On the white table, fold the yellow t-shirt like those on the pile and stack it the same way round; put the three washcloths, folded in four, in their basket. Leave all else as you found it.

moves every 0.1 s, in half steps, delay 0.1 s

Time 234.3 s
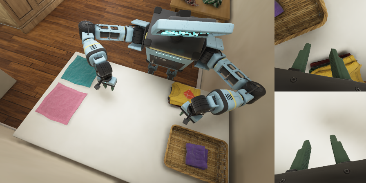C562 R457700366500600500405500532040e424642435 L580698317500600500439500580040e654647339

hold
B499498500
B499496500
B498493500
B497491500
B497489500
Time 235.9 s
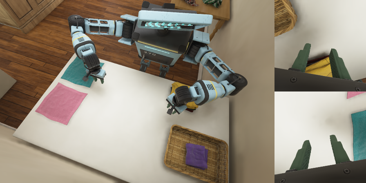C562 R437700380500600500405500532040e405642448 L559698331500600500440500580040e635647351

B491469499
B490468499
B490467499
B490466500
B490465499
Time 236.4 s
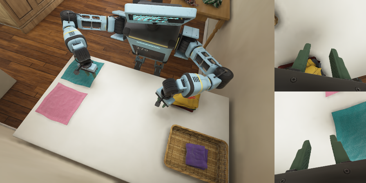C562 R420700392500600500405500532040e387642462 L542698342500600500440500580040e616647363

B490464499
B489462499
B489461499
B489461499
B488461499
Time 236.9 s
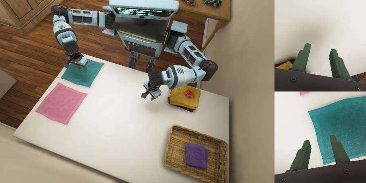C562 R402700405500600500405500533040e369642474 L524698354500600500440500580040e598647375

B488461499
B488461499
B488460499
B488459499
B489459499
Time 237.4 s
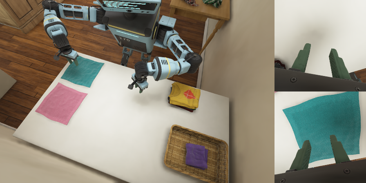C562 R385700417500600500406500533040e355642485 L507698366500600500441500580040e583647385

B489460499
B488461499
B488460499
B489461499
B489462499
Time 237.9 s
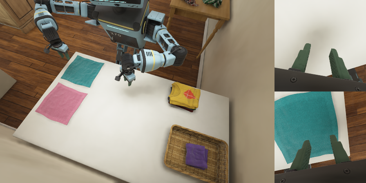C562 R366700431500600500406500533040e336642499 L487698379500600500441500581040e563647398

B489463499
B489463500
B490464500
B490465499
B490467499
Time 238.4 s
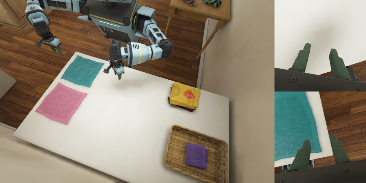C562 R348700443500600500406500533040e318642511 L470698391500600500441500581040e546647410

B490468499
B491470499
B492471499
B492472499
B492474500
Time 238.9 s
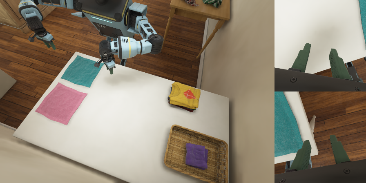C562 R334700454500600500406500534040e304642523 L455698402500600500441500581040e531647421

B493475500
B494477500
B494479499
B494481499
B495483499
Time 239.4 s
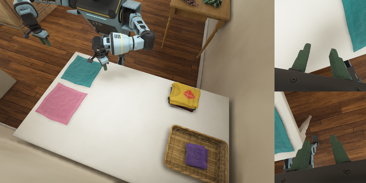C562 R323700461500600500406500534040e292642531 L444698409500600500442500581040e519647428

B496486500
B496487500
B497489500
B497491500
B498494500
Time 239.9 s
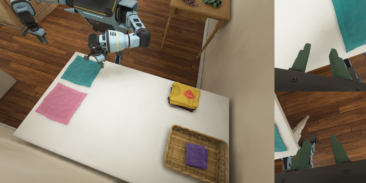C562 R317700466500600500406500534040e286642536 L438698414500600500442500581040e513647433

B499496500
hold
hold
hold
hold
